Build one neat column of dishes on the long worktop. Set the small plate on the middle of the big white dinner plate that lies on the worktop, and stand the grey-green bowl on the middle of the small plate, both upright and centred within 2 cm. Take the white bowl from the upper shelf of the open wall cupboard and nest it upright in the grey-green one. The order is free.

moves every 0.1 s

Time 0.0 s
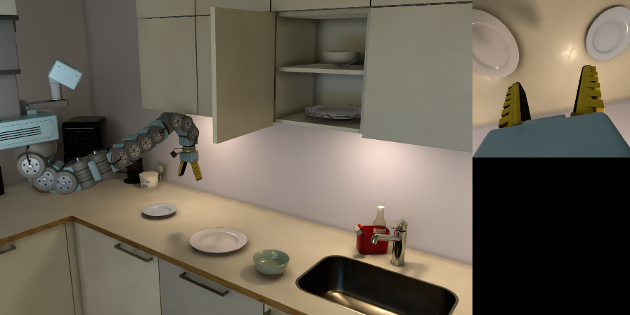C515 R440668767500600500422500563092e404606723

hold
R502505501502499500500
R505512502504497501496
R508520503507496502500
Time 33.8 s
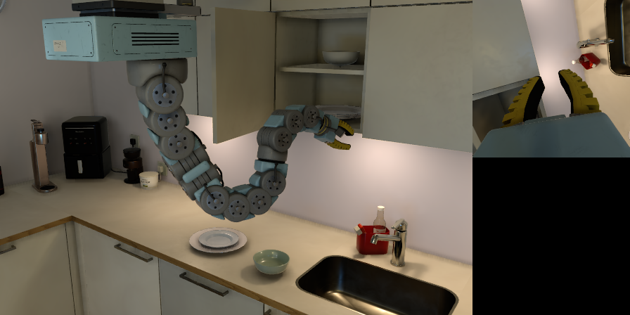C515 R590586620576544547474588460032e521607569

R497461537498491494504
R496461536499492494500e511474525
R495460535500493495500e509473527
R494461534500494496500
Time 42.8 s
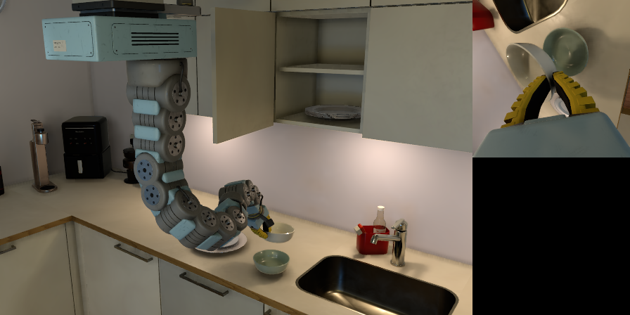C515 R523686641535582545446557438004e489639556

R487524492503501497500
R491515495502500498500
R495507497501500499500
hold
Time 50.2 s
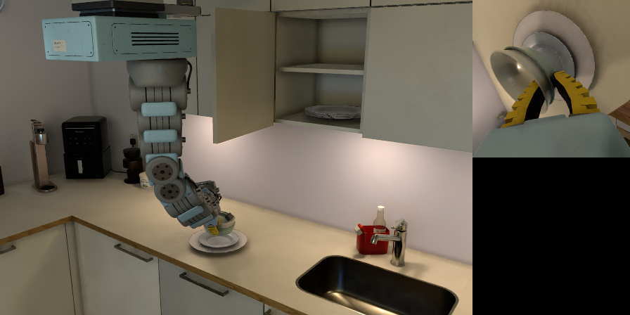C515 R474704694512586550484551416009e468644604

R500503502
R499508503501501500500
R499510503501502500500
R500511502501502499500
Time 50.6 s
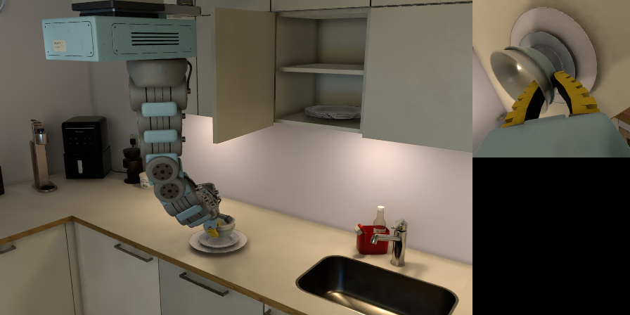C515 R474708695512586550482551416009e467645606

R500510501
R499507501
R500506500
R500506499
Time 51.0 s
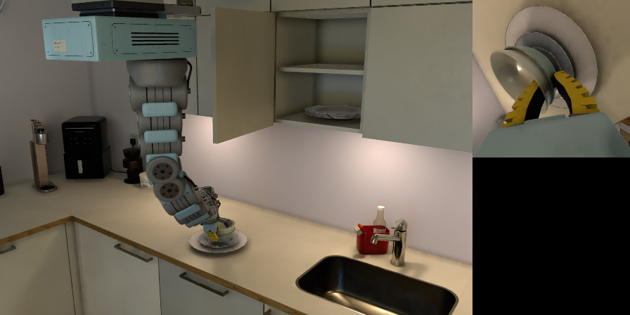C515 R473712696513586550482552416009e465646607

hold
hold
hold
R500499500
R500500500
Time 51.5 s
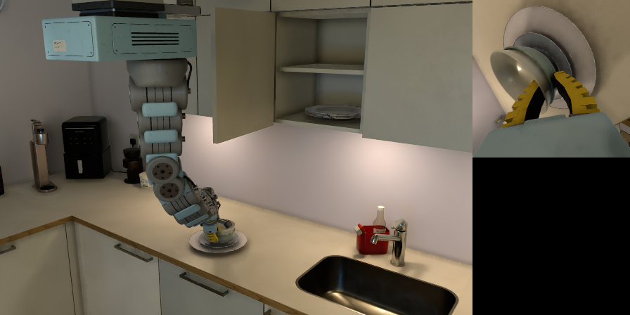C515 R473713696513586550482551416009e465646607

R500501500
hold
hold
hold
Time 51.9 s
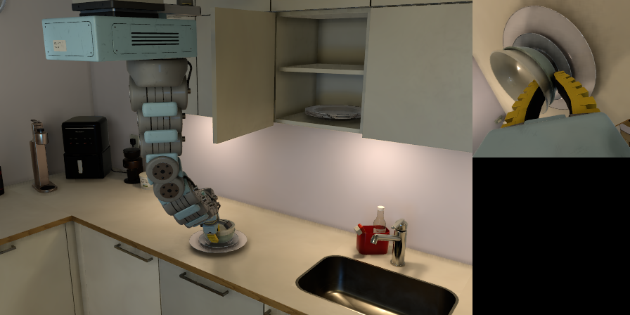C515 R473714695513586550482552416008e465647607

R500499501501500500522
hold
hold
hold
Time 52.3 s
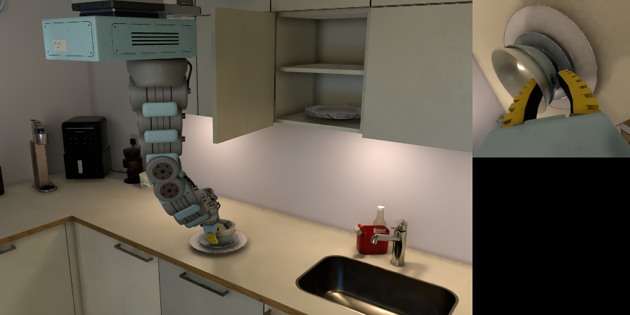C515 R473713696513585551482552417026e465647607

hold
hold
R500495498
R499487496
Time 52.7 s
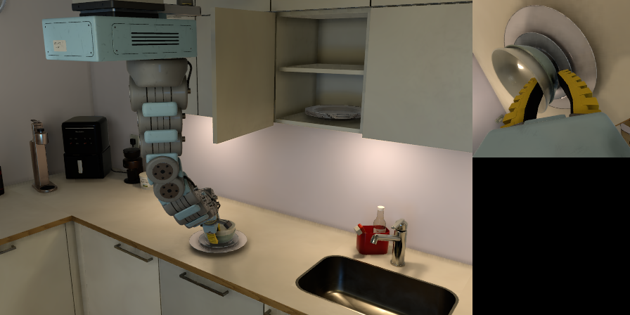C515 R473712696513585551482553417026e465647606

R499481494
R499474494
R498467491500500500512
R496462484
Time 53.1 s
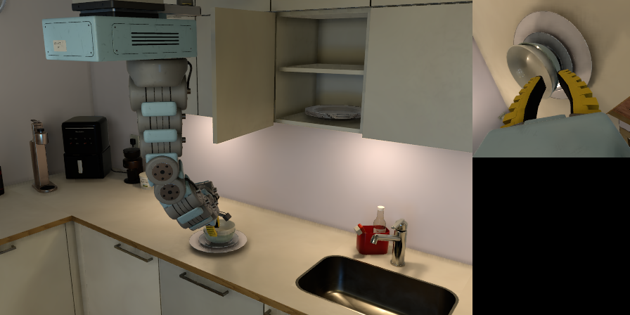C515 R472701692513585551482553417031e468644601

R495463478499500501519
R495465478
R496470483500500500505
R497479487
